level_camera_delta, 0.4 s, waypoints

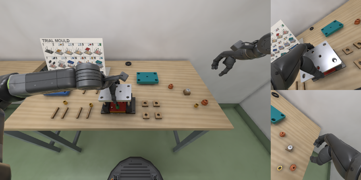R 438 322 431, 0 100 0, 0 0 100, 43, tips 15 18 124, 23 75 125, 6 75 125, -10 40 66, -21 39 60. L -99 391 332, 14 99 -1, 0 -1 -100, 96, tips 14 6 124, 21 -114 119, 4 -115 120, -13 -115 117, -27 -108 100. Base. Head 0 46. Camera 526, 0 74 67, 100 0 0

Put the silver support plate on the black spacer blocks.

R500500500500500500501t500500500i500501500m500500500r500500500l500500500 L501507502500500501494t501470502i500516505m500506501r500505502l500498499 B500500500
